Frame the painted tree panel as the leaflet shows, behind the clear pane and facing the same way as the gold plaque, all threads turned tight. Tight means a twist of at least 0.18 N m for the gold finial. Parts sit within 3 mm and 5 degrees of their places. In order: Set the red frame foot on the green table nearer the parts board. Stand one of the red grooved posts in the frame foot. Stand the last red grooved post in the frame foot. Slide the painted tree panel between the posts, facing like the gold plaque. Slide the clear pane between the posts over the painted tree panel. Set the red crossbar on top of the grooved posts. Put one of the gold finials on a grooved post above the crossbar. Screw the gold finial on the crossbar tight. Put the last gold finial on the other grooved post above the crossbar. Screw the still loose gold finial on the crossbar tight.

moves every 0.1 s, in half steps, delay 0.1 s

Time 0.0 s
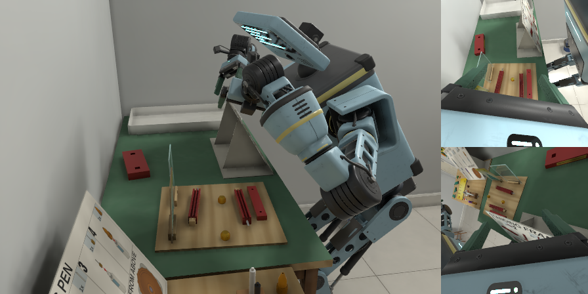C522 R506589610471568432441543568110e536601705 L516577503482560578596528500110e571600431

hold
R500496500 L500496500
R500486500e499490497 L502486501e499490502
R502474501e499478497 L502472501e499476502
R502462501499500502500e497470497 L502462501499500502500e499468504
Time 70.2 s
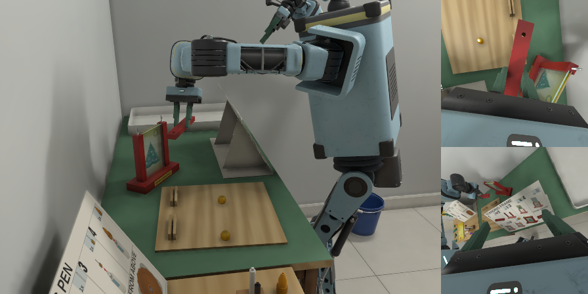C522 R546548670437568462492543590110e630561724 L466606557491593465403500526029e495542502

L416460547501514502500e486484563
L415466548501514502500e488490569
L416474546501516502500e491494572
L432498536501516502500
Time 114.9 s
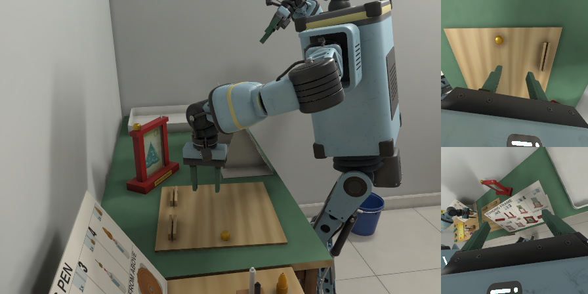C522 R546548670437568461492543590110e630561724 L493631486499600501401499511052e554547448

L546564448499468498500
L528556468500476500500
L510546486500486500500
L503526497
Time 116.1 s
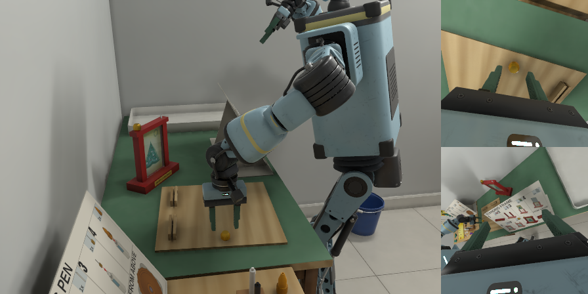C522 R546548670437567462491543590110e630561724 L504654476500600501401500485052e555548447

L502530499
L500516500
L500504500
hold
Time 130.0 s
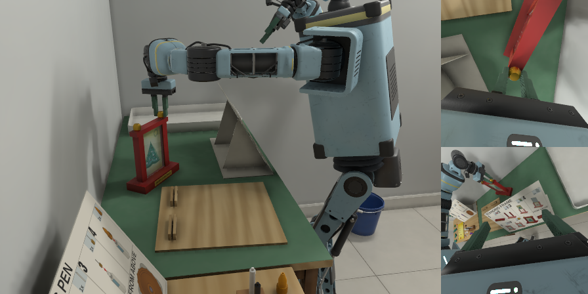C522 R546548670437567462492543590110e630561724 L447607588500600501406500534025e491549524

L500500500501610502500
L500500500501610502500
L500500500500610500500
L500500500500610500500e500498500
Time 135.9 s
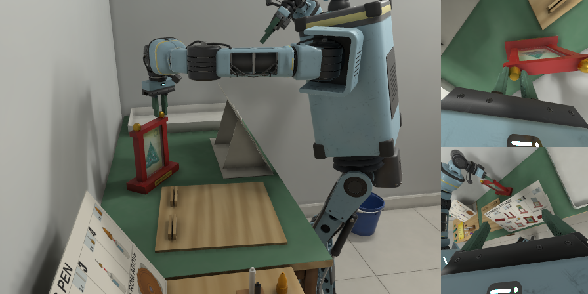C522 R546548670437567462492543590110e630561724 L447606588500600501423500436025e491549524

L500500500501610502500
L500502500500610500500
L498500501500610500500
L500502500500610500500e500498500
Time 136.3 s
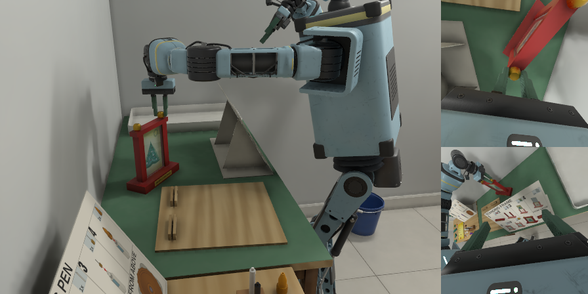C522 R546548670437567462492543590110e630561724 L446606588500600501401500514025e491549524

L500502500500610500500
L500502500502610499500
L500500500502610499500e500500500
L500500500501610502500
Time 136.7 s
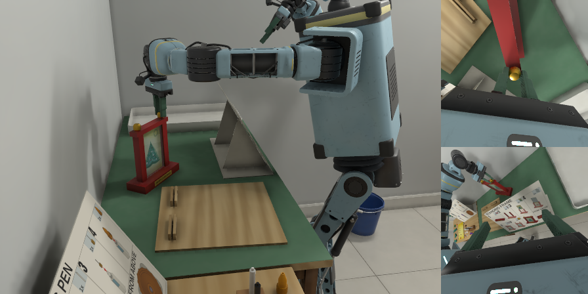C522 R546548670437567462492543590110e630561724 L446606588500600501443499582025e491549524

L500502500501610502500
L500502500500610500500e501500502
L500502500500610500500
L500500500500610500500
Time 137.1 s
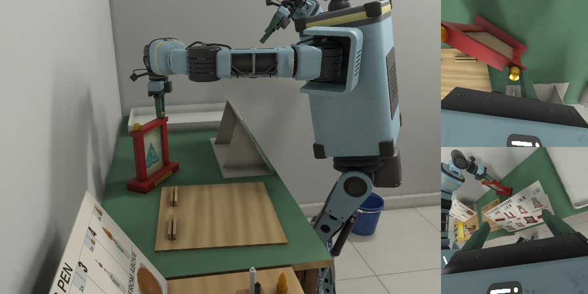C522 R546548670437567462492543590110e630561724 L447606588500600501523499597025e491549524

L500500500500604500500
L500500500500564500500e500496500
L500500500500522500500
hold
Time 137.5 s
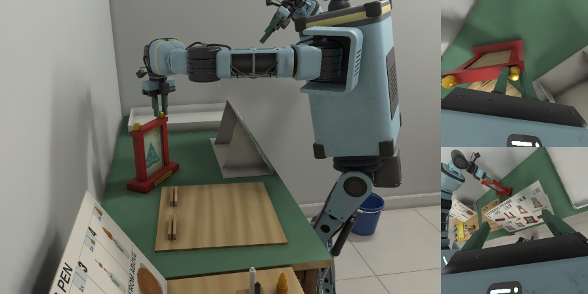C522 R546548670437567462492543590110e630561724 L447606588500600501574500568025e491550524

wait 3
L500502500
hold
hold
L500502500500454500510
L500502500500408500509
L498502501500392500500e500498500
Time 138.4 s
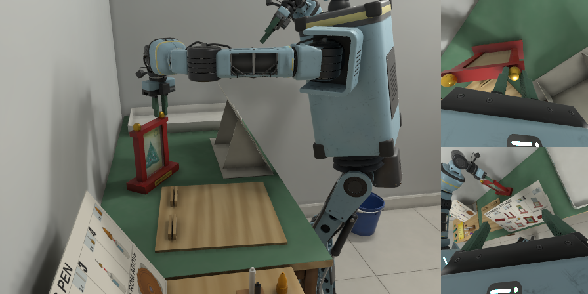C522 R546548670437567462492543590110e630561724 L447607588500600501564500577032e491550524

L500500500500390500500
L500498500500390500500
L500500500500390500500e500498500
L500500500499390498500
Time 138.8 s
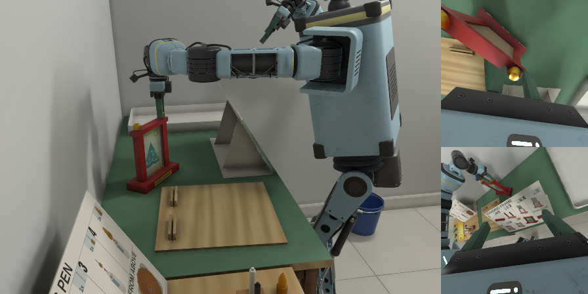C522 R546548670437567462492543590110e630561724 L447607588500600501487499599034e491550524

L500500500499390498500
L500502500500390500500e500498500
L500500500498390501500
L500498500500390500500
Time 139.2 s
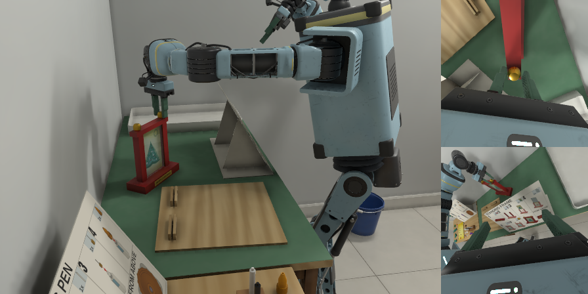C522 R546548670437567462492543590110e630561724 L446607588500600501418499557034e491549524

L500502500499390498500e500498500
L499500498499390498500
L500498500500390500500
L500500500500390500500e500498500
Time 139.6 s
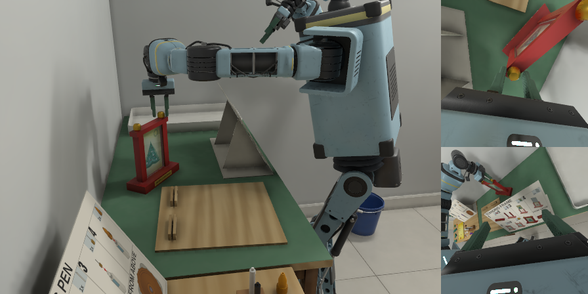C522 R546548671437568462492543590110e630561724 L446607588500600501403500478034e491549524

L500502500500390500500
L500500500500390500500
L500502500499390498500e501496502
L500500500499390498500
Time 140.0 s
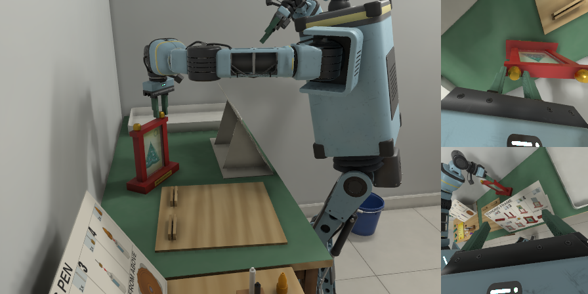C522 R546548670437567462492543590110e630561724 L446607588499600501451501413034e491549524

L501498502500390500500
L500500500500390500500
L500500500500390500500e500496500
L500500500500390500500
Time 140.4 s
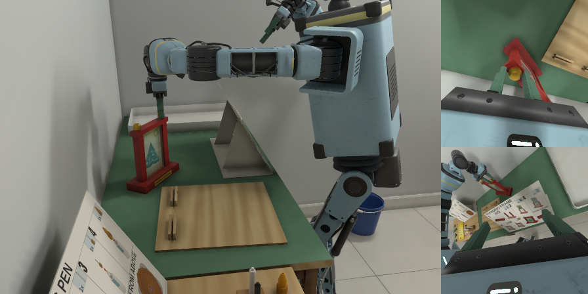C522 R546548670437567462492543590110e630561724 L446607588500600501532501405034e491549524

L500500500500390500500
L500502500499390498500e500498500
L500500500499390498500
L500498500500390500500
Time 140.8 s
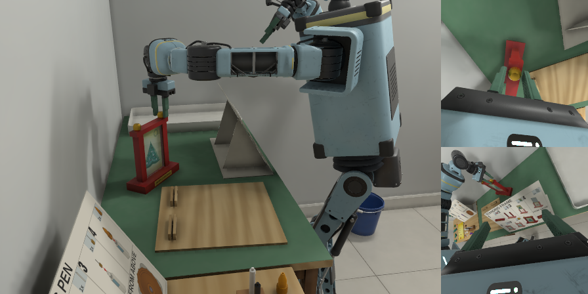C522 R546548670437567462492543590110e630561724 L446607588500600501592500460034e491548524

L500498500500406500466e499496498
L500500500500484500500
L500500500501566502500
L500500500501604502500
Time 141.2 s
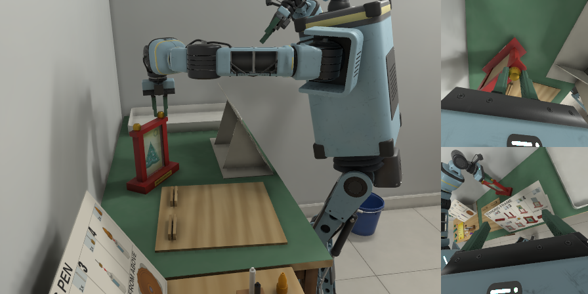C522 R546548670437567462492543590110e630561724 L446607588500600501599500513025e491548524

L500500500500610500500e501498502
L498500501500610500500
L500500500501610502500
L500500500501610502500e500500500
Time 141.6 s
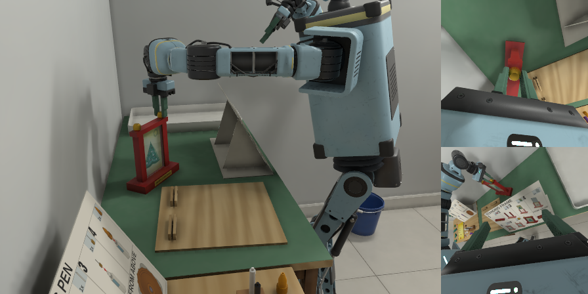C522 R546548670437567462491543590110e630561724 L446607588500600501578500437025e491548524

L500500500500610500500
L500500500500610500500
L500500500500610500500e500498500
L500500500500610500500
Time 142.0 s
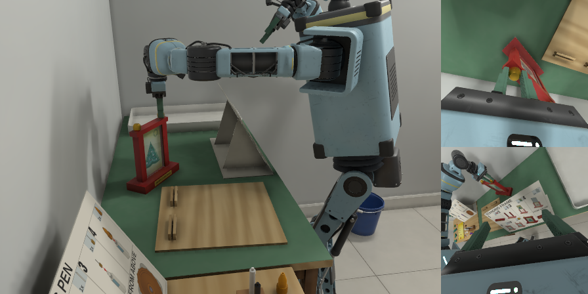C522 R546548670437567462492543590110e630561724 L446607588500600501506501400025e491549524

L500500500500610500500
L500500500500610500500
L500500500500610500500e500498500
L500500500500610500500
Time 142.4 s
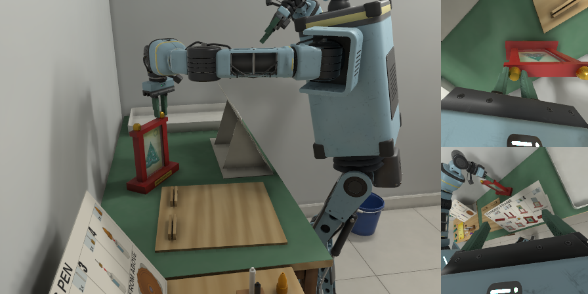C522 R546548670437567462492543590110e630561724 L446607588500600501430500428025e491549524

L500500500500610500500
L500500500500610500500e500498500
L500500500500610500500
L500500500500610500500
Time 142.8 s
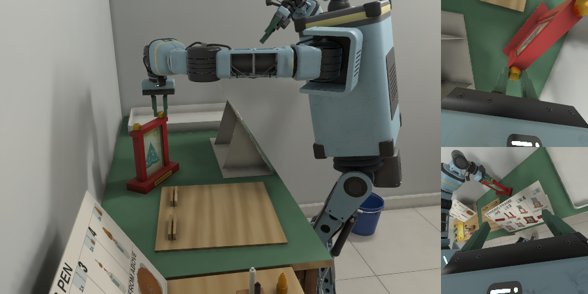C522 R546548670437567462492543590110e630561724 L446607588500600501400500503025e491549524

L500500500502610499500e501500497
L500500500502610499500
L500500500501610502500
L500500500501612502500e500498500
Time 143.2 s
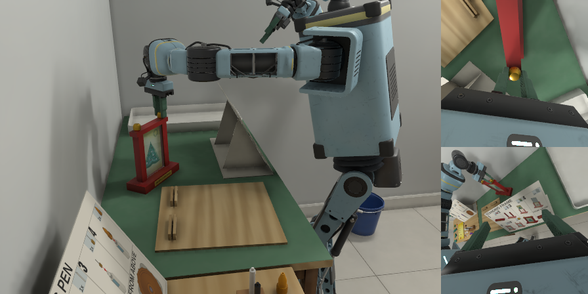C522 R546548670437567462491543590110e630561724 L446607588500600501435499576025e491549524

L500500500500612500500
L500500500500610500500
L500500500500608500500
L500500500500610500500e500496500
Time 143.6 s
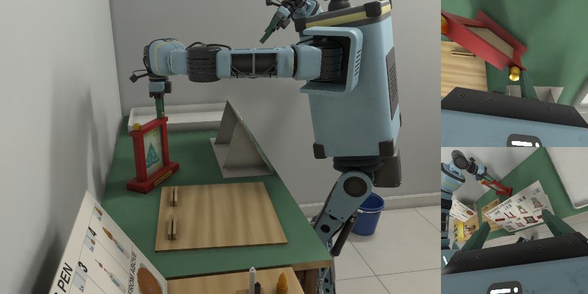C522 R546548670437567462492543590110e630561724 L446607588500600501513499599025e491550524

L500500500500604500500
L500500500500564500500
L500500500500522500500
hold
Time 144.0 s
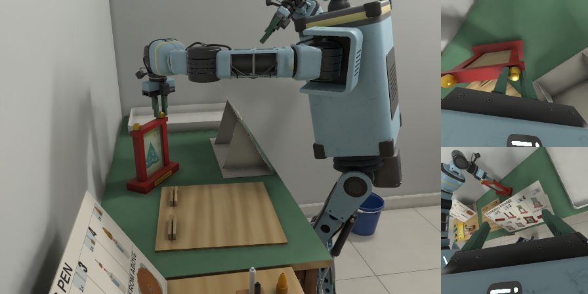C522 R546548670437567462492543590110e630561724 L446607588500600501573500569025e491550524

hold
L500500500500456500510
L500500500500412500500
L500500500500396500500e500494500
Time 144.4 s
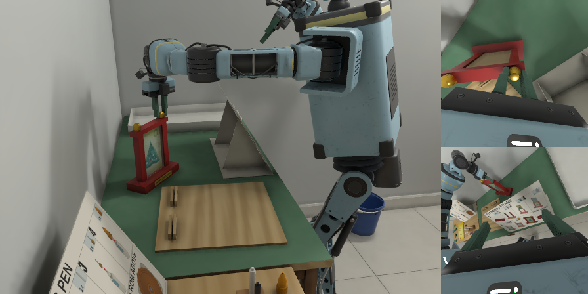C522 R546548670437567462492543590110e630561724 L446607588500600501564499577030e491550524

L500500500500394500500
L500498500500394500500
L500502500499394498500
L500500500499394498500e501496502
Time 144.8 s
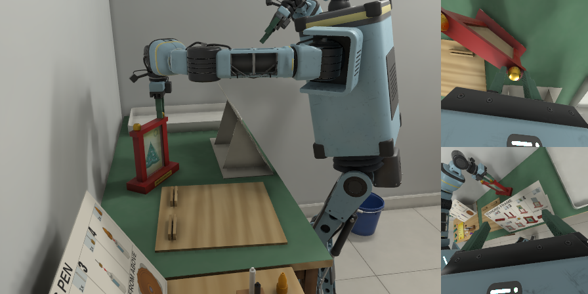C522 R546548670437567462492543590110e630561724 L447607588500600501490499600035e491550524

L500500500498396501500
L500498500498396501500
L500502500500394500500e500498500
L500500500500394500500
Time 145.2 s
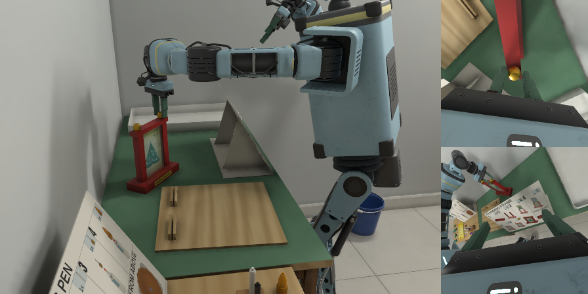C522 R546548670437567462492543590110e630561724 L447607588500600501422499563035e491550524

L500498500500394500500
L500502500499396498500
L500500500499396498500e498496501
L500500500500394500500
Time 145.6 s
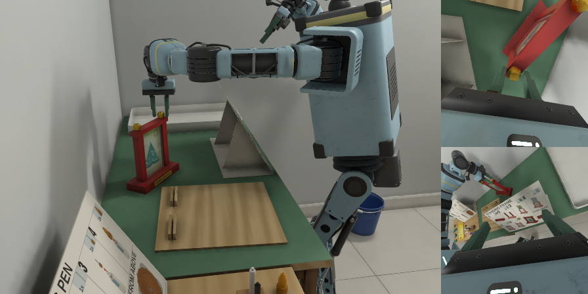C522 R546548670437567462492543590110e630561724 L446607588500600501401500487035e491550524

L500500500500394500500
L500498500500394500500e502496499
L500500500500394500500
L500500500500394500500
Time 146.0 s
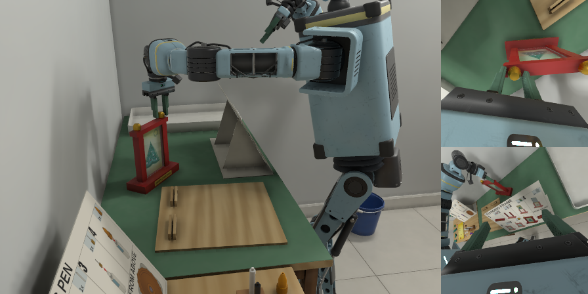C522 R546548670437567462491543590110e630561724 L446607588500600501440500420035e491549524

L502502499499396498500e500498500
L500500500499394498500
L500500500500394500500
L500500500500394500500e500498500
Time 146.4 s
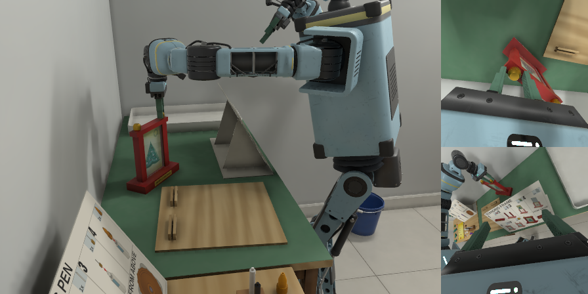C522 R546548670437567462492543590110e630561724 L446607588500600501515501401035e491549524

L500500500500394500500
L500500500500396500500
L500502500500396500500e500498500
L500500500500394500500
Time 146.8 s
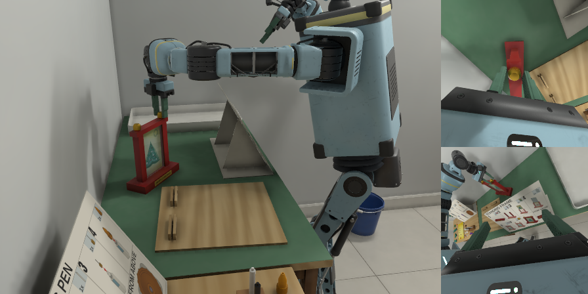C522 R546548670437567462492543590110e630561724 L447607588500600501581501442035e491549524

L500498500500408500465
L500500500500482500500
L500500500500562500500e498496501
L500500500500600500500
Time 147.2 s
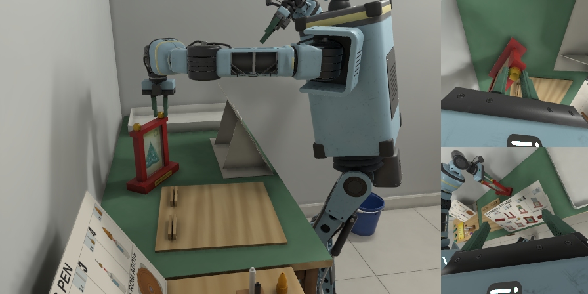C522 R546548670437567462492543590110e630561724 L446607588500600501600501491026e491549524

L500500500500606500500
L500500500500606500500
L500500500500606500500e501498502
L500500500500606500500
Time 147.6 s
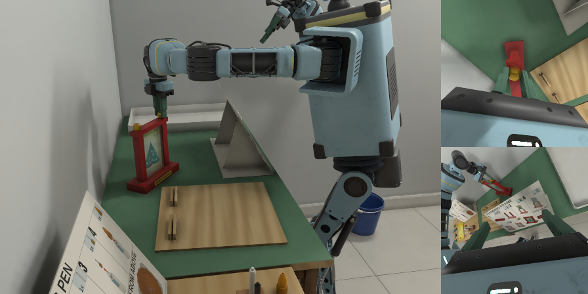C522 R546548670437567462492543590110e630561724 L446607588500600501565501424025e491549524

L500500500500606500500
L500500500500604500500e500498500
L500500500500604500500
L500500500500606500500
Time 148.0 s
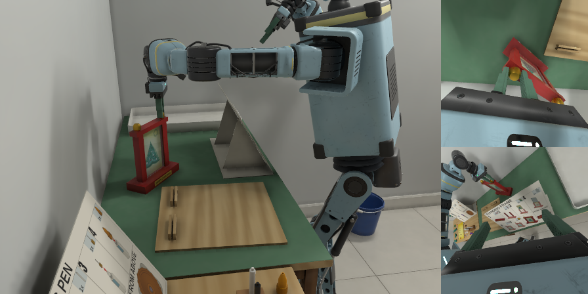C522 R546548670437567462492543590110e630561724 L446607588500600501490501400025e491549524

L500500500500606500500
L500500500501604502500e500498500
L500500500501606502500
L500500500500606500500
